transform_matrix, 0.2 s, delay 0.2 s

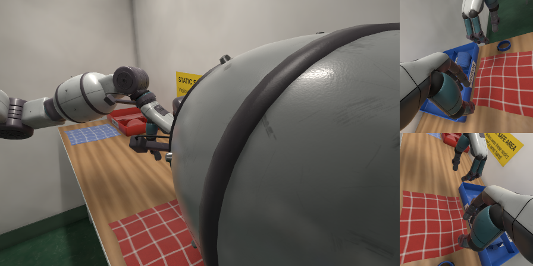R 503 -85 167, 0 0 -100, 58 81 0, 38, tips 21 29 153, 30 87 154, 6 87 154. L 545 134 167, 1 0 -100, -54 84 -1, 38, tips 21 -29 153, 30 -87 155, 6 -88 154. Base. Camera 283 -411 477, 54 76 -36, 82 -58 1
right matrix: -0.814 0.581 -0.003 0.503 0.581 0.814 0.004 -0.085 0.005 0.002 -1.000 0.167; gripper: 0.038; thumb: 0.021 0.029 0.153; index: 0.030 0.087 0.154; middle: 0.006 0.087 0.154
left matrix: -0.843 -0.538 0.012 0.545 -0.538 0.843 0.002 0.134 -0.011 -0.005 -1.000 0.167; gripper: 0.038; thumb: 0.021 -0.029 0.153; index: 0.030 -0.087 0.155; middle: 0.006 -0.088 0.154
base: 0.000 0.000 0.000

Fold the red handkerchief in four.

right matrix: -0.773 0.634 -0.006 0.487 0.634 0.773 -0.003 -0.105 0.003 -0.006 -1.000 0.166; thumb: 0.021 0.028 0.153; index: 0.030 0.088 0.154; middle: 0.006 0.088 0.155
left matrix: -0.812 -0.584 -0.002 0.517 -0.584 0.812 0.000 0.134 0.002 0.001 -1.000 0.166; gripper: 0.039; middle: 0.005 -0.088 0.154
